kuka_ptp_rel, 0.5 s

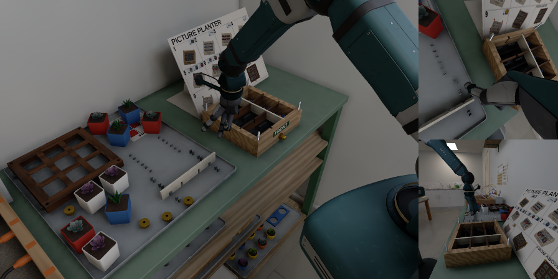R joints -14 50 89 39 54, 576 166 91, -44 39 -81, 62 -51 -59, 0, tips 70 43 109, 20 43 118, 5 34 78. Torso joints 701. Base. Camera -133 456 730, 72 -26 -65, -34 -94 -1

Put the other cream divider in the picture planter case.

PTP_REL {A1 -13.14, A2 -3.49, A3 7.96, A4 -4.09, A5 36.13}
